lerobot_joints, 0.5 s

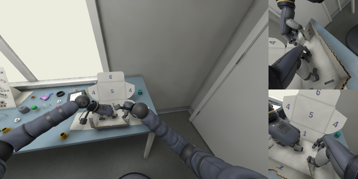R joints 27 12 -43 117 11 -86 58, 488 26 46, 4 38 -93, 100 1 5, 19, tips 16 24 123, 16 71 124, 6 45 62, -10 43 56, -22 42 51. L joints 53 47 -65 102 87 -61 -45, 485 130 -1, 9 1 -100, -4 100 1, 29, tips 16 -16 107, 16 -78 107, 6 -43 74, -10 -40 66, -22 -39 60. Torso joints 630. Base. Camera 130 -9 552, 76 -8 -65, -10 -99 0
{"right_j1.pos": 27.1, "right_j2.pos": 11.7, "right_j3.pos": -43.3, "right_j4.pos": 117.2, "right_j5.pos": 10.9, "right_j6.pos": -86.2, "right_j7.pos": 58.3, "right_grip.pos": 20, "right_thumb_x.pos": 15.8, "right_thumb_y.pos": 23.8, "right_thumb_z.pos": 123.1, "right_index_x.pos": 16.3, "right_index_y.pos": 70.9, "right_index_z.pos": 124.1, "right_middle_x.pos": 6.4, "right_middle_y.pos": 45.5, "right_middle_z.pos": 62.4, "right_ring_x.pos": -9.9, "right_ring_y.pos": 43.2, "right_ring_z.pos": 56.2, "right_little_x.pos": -21.8, "right_little_y.pos": 41.5, "right_little_z.pos": 51.3, "left_j1.pos": 53.0, "left_j2.pos": 47.2, "left_j3.pos": -65.0, "left_j4.pos": 102.2, "left_j5.pos": 86.7, "left_j6.pos": -60.8, "left_j7.pos": -45.3, "left_grip.pos": 30, "left_thumb_x.pos": 15.9, "left_thumb_y.pos": -16.4, "left_thumb_z.pos": 107.2, "left_index_x.pos": 16.0, "left_index_y.pos": -77.7, "left_index_z.pos": 106.8, "left_middle_x.pos": 6.2, "left_middle_y.pos": -43.5, "left_middle_z.pos": 74.3, "left_ring_x.pos": -10.0, "left_ring_y.pos": -40.1, "left_ring_z.pos": 66.2, "left_little_x.pos": -21.6, "left_little_y.pos": -39.1, "left_little_z.pos": 59.9, "t1.pos": 630.5, "forward.pos": 0.0, "left.pos": 0.0, "turn_left.pos": 0.0}

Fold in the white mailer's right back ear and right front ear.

{"right_j1.pos": 21.6, "right_j2.pos": 24.4, "right_j3.pos": -31.8, "right_j4.pos": 120.2, "right_j5.pos": 29.4, "right_j6.pos": -76.0, "right_j7.pos": 49.8, "right_grip.pos": 27, "right_thumb_x.pos": 15.4, "right_thumb_y.pos": 13.4, "right_thumb_z.pos": 123.6, "right_index_x.pos": 15.8, "right_index_y.pos": 79.9, "right_index_z.pos": 124.1, "right_middle_x.pos": 6.4, "right_middle_y.pos": 45.0, "right_middle_z.pos": 63.9, "right_ring_x.pos": -9.9, "right_ring_y.pos": 42.8, "right_ring_z.pos": 57.1, "right_little_x.pos": -21.4, "right_little_y.pos": 41.5, "right_little_z.pos": 51.3, "left_j1.pos": 51.9, "left_j2.pos": 46.6, "left_j3.pos": -65.9, "left_j4.pos": 100.4, "left_j5.pos": 86.2, "left_j6.pos": -60.4, "left_j7.pos": -46.2, "left_grip.pos": 45, "left_thumb_x.pos": 18.9, "left_thumb_y.pos": -8.5, "left_thumb_z.pos": 106.3, "left_index_x.pos": 13.3, "left_index_y.pos": -92.1, "left_index_z.pos": 111.5, "left_middle_x.pos": 5.5, "left_middle_y.pos": -43.5, "left_middle_z.pos": 74.5, "left_ring_x.pos": -10.3, "left_ring_y.pos": -40.2, "left_ring_z.pos": 66.4, "left_little_x.pos": -21.2, "left_little_y.pos": -39.2, "left_little_z.pos": 59.8, "t1.pos": 628.6, "forward.pos": 0.0, "left.pos": 0.0, "turn_left.pos": 0.0}
